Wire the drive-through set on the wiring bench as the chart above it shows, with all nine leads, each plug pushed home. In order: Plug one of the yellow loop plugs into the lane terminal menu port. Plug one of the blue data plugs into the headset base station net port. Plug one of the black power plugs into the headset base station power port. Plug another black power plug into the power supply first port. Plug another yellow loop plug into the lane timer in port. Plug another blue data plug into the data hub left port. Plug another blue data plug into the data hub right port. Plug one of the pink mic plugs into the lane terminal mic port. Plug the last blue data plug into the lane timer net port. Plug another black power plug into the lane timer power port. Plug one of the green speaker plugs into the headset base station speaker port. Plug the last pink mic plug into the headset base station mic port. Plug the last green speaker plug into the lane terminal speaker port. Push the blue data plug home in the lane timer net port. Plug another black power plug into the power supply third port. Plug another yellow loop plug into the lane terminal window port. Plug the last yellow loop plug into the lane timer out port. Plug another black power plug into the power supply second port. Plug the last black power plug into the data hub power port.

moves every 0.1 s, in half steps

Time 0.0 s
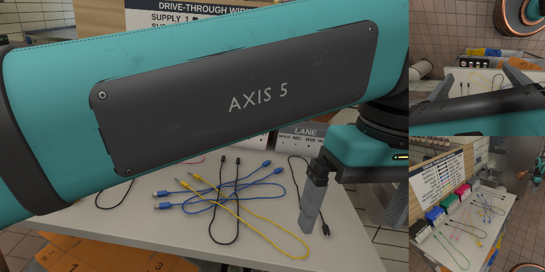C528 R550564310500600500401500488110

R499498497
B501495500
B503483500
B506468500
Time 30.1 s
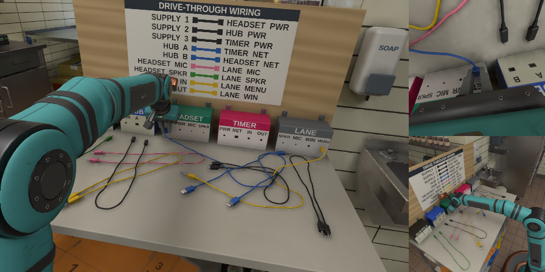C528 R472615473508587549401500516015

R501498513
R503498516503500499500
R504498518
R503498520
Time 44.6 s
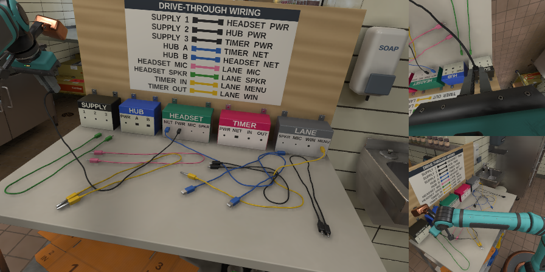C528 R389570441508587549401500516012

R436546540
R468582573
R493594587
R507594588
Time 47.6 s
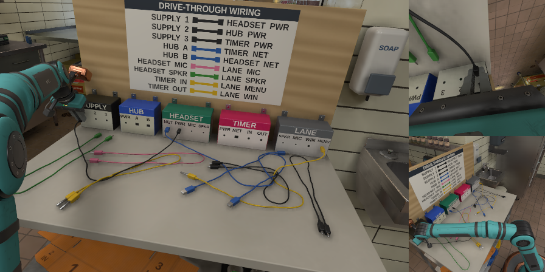C528 R387614487508587550401500516012

R504498512
R503496514
R503496514
R503496516
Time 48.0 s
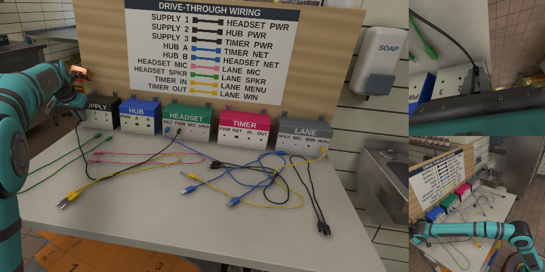C528 R388615488508587549401500516012

R503496516
R504496518
R503498499500500500500
R502498501504500500500
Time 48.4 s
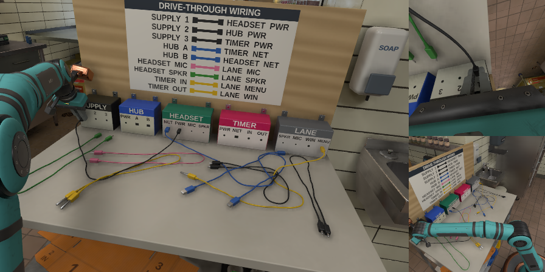C528 R388614488508588547401500516012

hold
R502498501
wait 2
R502496501
R503496499502498501500
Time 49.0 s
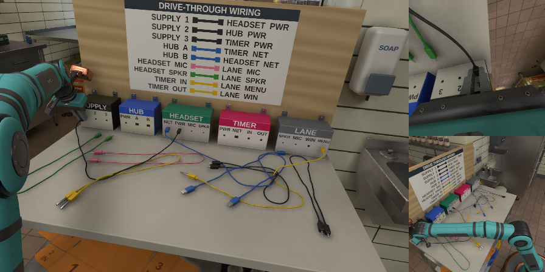C528 R388615489508587549401500517012

R501496496
hold
hold
R501496496500500500511
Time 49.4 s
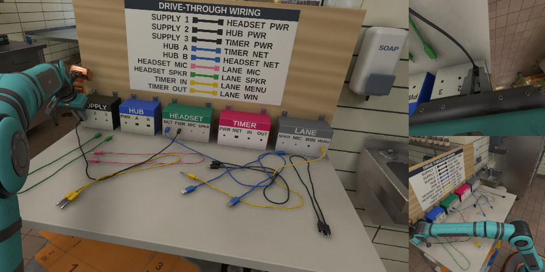C528 R388615488508587549401500516012

hold
hold
hold
R501494498
R501478492
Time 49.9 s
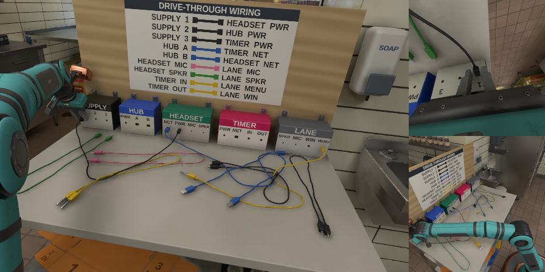C528 R388614488508587549401500516023

R501460479
R515438461502496501500
R533430446500490500500
R563444436500480500500
